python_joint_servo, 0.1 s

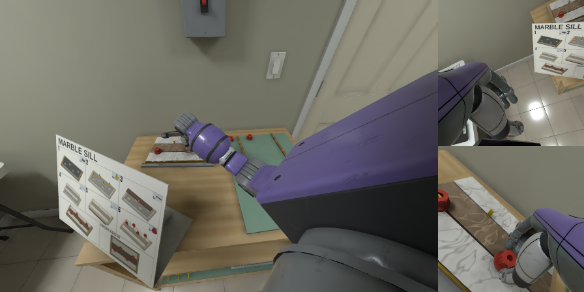R joints 53 27 -10 82 6 -80 38, 598 -367 54, -1 -1 -100, 82 -57 0, 32, tips 14 23 124, 23 70 125, 6 70 125, -10 41 60. L joints 142 17 -64 12 68 -115 -32, 558 293 503, -37 20 -91, -79 44 42, 30, tips 15 -24 125, 23 -69 125, 6 -69 125, -10 -40 66. Torso joints 460. Base. Head -49 41. Camera 129 -62 534, 50 -56 -66, -75 -66 0
right.servo_j([0.934, 0.470, -0.176, 1.424, 0.107, -1.399, 0.665])
right.gripper.move(0.032)
right.move_thumb(0.014, 0.023, 0.124)
right.move_index(0.023, 0.070, 0.125)
right.move_middle(0.006, 0.070, 0.125)
right.move_ring(-0.010, 0.041, 0.060)
left.servo_j([2.485, 0.292, -1.110, 0.215, 1.195, -2.007, -0.558])
left.gripper.move(0.030)
left.move_thumb(0.015, -0.024, 0.125)
left.move_index(0.023, -0.069, 0.125)
left.move_middle(0.006, -0.069, 0.125)
left.move_ring(-0.010, -0.040, 0.066)
torso.move(0.460)
base.move(0.000, 0.000, 0.000)
head.move(-0.848, 0.721)

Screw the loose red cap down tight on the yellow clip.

right.servo_j([0.909, 0.601, -0.177, 1.400, 0.518, -1.213, 0.183])
right.gripper.move(0.034)
right.move_thumb(0.014, 0.021, 0.124)
right.move_index(0.023, 0.072, 0.125)
right.move_middle(0.006, 0.071, 0.125)
right.move_ring(-0.010, 0.040, 0.065)
left.servo_j([2.486, 0.287, -1.110, 0.205, 1.191, -2.004, -0.566])
left.move_middle(0.006, -0.069, 0.126)
head.move(-0.845, 0.721)
